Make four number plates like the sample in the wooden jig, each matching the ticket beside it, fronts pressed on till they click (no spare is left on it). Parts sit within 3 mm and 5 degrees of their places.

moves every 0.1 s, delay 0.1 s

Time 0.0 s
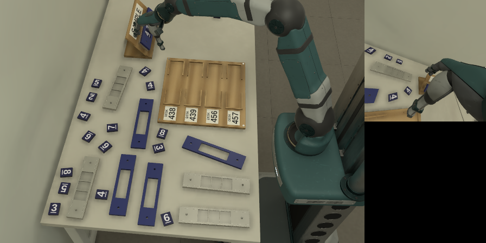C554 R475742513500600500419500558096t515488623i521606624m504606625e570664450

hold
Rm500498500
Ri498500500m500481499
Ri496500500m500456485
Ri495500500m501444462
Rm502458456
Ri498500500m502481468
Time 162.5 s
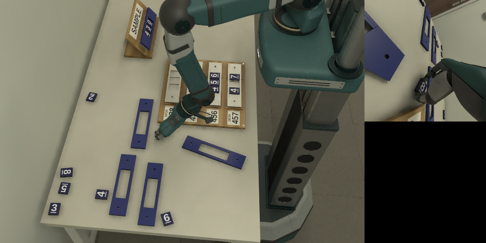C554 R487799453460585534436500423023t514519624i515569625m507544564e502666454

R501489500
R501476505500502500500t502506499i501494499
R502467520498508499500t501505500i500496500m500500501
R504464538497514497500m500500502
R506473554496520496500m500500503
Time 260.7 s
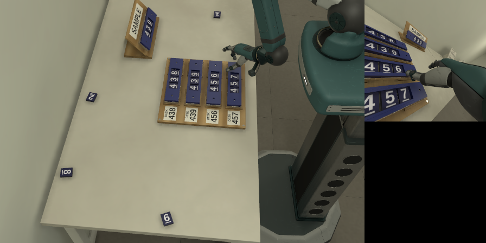C554 R558784526484597521441474576039t573556606i521629610m503592627e563662526

Rt490520485i503504496m501513491
Rt496502500i498491509m500494505
Rt496485511i491462526m499457520
Rt486472515i491429529m500414502
Rt474460508i495420516m502408466
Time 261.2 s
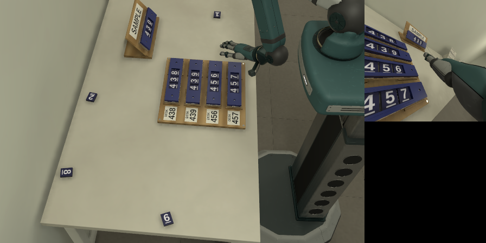C554 R558784526484597521441474576021t561597579i523631610m504636616e563662526

Rt467458496i499441502m503439453
Rt475470492m502480466
Rt485484495i500489497
Rt494494497m500499494
R500502500m500500495
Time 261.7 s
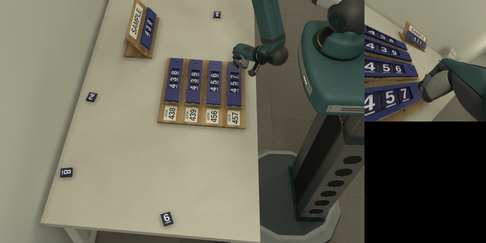C554 R558784526484597521441474576000t526546584i517550625m506544579e563662526

R500511500t498498499
R500519500t499499499
R500518500t499499498
R500513500t499500498
R500510500
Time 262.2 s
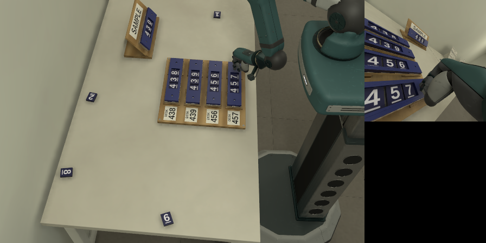C554 R558791526484597521441474576000t523544582i517548625m506544574e563668527

R500510500t498500499
R500510500t499500500
R500510500i500501500
hold
Ri500502501
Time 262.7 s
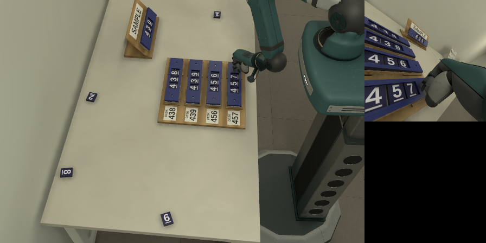C554 R558792526483596522441473576000t521544580i517547624m506544574e563670527

R499507500
R496497500499499498500
R488487501499497499500
R471486503500493500500
R458492503500491500500
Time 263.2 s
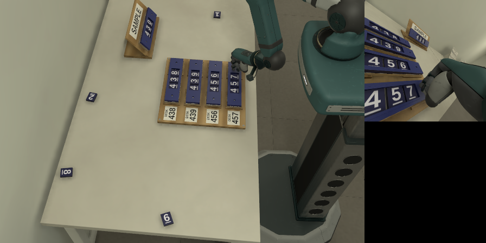C554 R556790526484597520440474575000t521544580i518548625m506544574e561666526

R458502503500491500500
R467508503500493499500i499500500
R482510501
R494510499
R499510499
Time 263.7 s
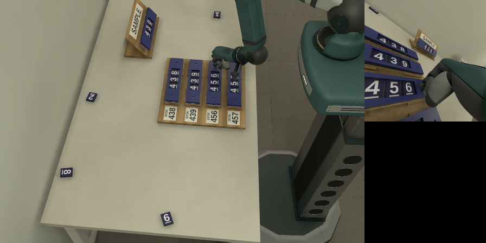C554 R539790528482597519430474567000t521544580i517548625m506544574e553662518

R500510499
R500511499
hold
R500510500499500499500
hold
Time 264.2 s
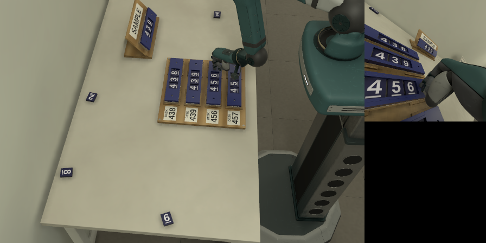C554 R538792527481596519430473567000t521544580i517548625m506544574e553664518

R499508500
R496498500499499499500
R489488500499498499500
R472486503500495499500
R459492503500493500500
R459502503500494500500
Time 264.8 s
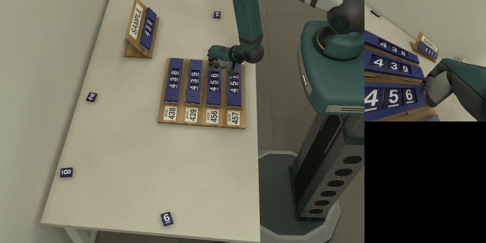C554 R532788528481597518428474564000t521544580i517548625m506544574e551659516

R467508503500495500500
R482510501
R494510500
R499510499
R500510498i500501500
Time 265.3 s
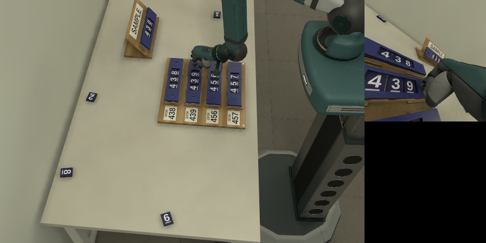C554 R519791529480596517424474559000t521544580i517547624m506544574e548660511

hold
R500510499
Ri500502501
hold
hold
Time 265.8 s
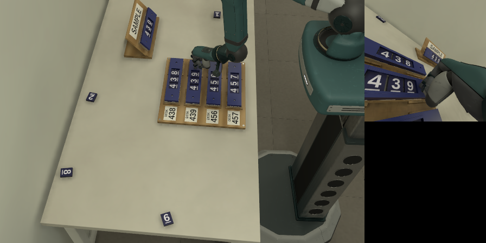C554 R519792529478596517424473559000t521544580i517546624m506544574e547661511

R500512499
R500513499
hold
R500513499
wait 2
R496499499
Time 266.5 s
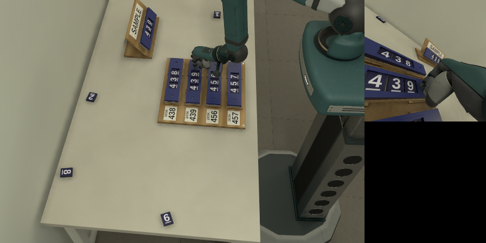C554 R519792529478596517424472559000t521544580i517547624m506544574e547661511

R490488500499498498500
R471486504500496499500
R458491504500495500500
R458501505500496500500i500499500
R466508504500497500500
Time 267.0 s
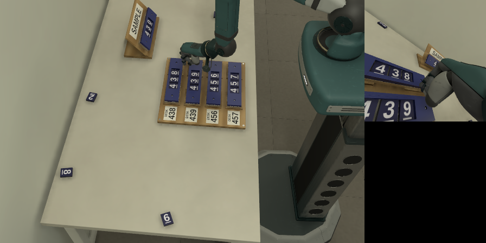C554 R505788530479596515420474554000t521544580i517549625m506544574e545656508

R481511501500498500500
R494510499
R500510499
R501511500
R501511499
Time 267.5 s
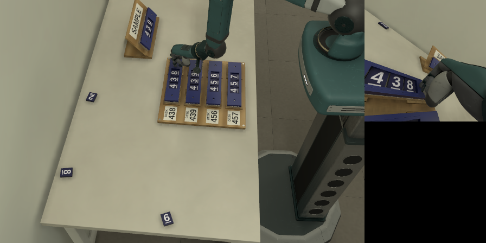C554 R498791531478596515419473552000t521544580i517547624m506544574e543661506

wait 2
R501512499499500498500
R501513499
hold
Ri499502501
hold
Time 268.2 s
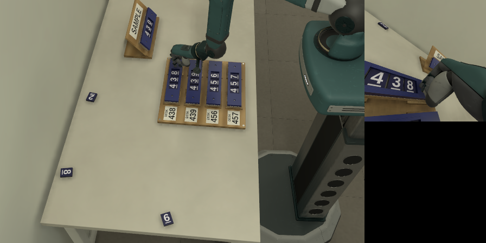C554 R498792531477596515419473553000t521544580i517546624m506544574e543661506

R501513499i499503501
R501510499
R503497498i499504501
R505480497
R510460495
R519450490i500502501
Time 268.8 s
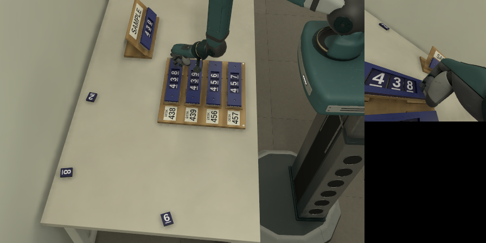C554 R499789530479597514419474553000t521544580i517547624m506544574e544657505

R525451486i500502501
R526457485i500501500
R523468486
R519478488
R511489493
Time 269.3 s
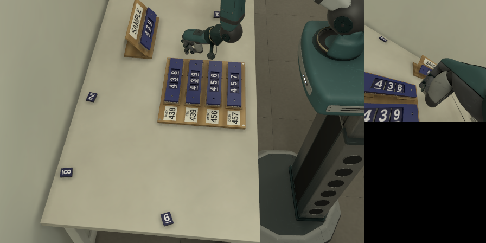C554 R511765523479597515419474553000t521544580i518546624m506544574e549634502

Ri500502501
hold
hold
R500500499i499502501
Rt499501508i498509503
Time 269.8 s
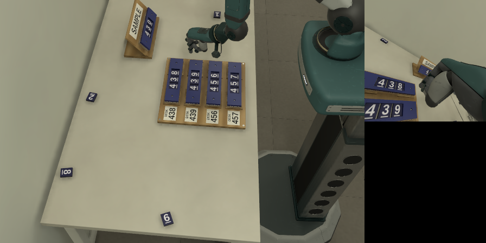C554 R513762522479597515419474553000t521544580i518547624m506544574e550631502

Rt498492529i497528504
Rt496468542i497544502
Rt495449534i499549497
Rt496454516i500537495
Rt498470501
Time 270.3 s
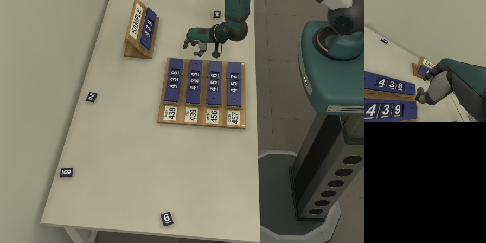C554 R513762521479597515419474553031t517518622i515584628m506544574e550631501

hold
hold
hold
hold
hold
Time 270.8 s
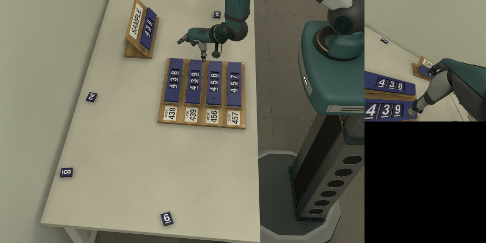C554 R513762521479597515419474553071t515488623i515605624m506544574e550631501

hold
hold
hold
hold
hold
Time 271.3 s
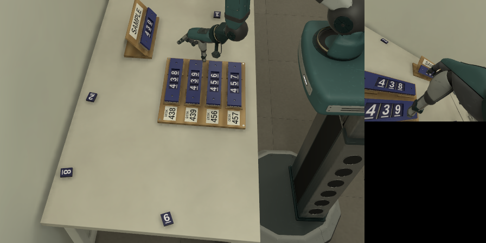C554 R513762521479597515419474553071t515488623i515605624m506544574e550631501

done
